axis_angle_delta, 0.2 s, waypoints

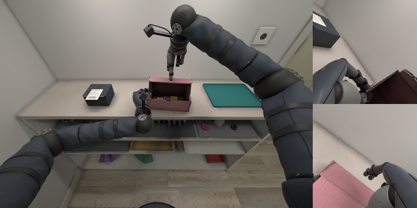R 615 -111 1011, -11 1 -99, 99 -13 -11, 91, tips 17 -6 125, 24 100 125, 6 100 126, -10 40 66, -22 39 60. L 622 -6 911, 81 -56 -13, -57 -82 1, 0, tips 14 -38 124, 19 -51 124, 7 -52 125, -10 -44 58, -22 -41 52. Base. Head -5 43. Camera 132 -6 1270, 73 -6 -68, -8 -100 0

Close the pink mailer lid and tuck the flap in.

right position: -0.3 0.0 -2.1; rotation: 0.15 0.99 0.01 6.4; gripper: 9.3; thumb: -0.4 -0.2 -0.1; index: 0.0 0.1 0.1; middle: 0.0 0.0 0.0; ring: 0.0 0.0 0.0; little: 0.0 0.0 -0.1
left position: 0.2 0.1 -0.3; rotation: -0.04 0.96 0.28 0.7; thumb: 0.7 -3.7 -2.0; index: 0.1 1.3 -0.6; middle: -0.3 1.8 -1.2; ring: 0.0 0.1 -0.1; little: 0.0 0.0 -0.1
base: 0.0 0.0 0.0
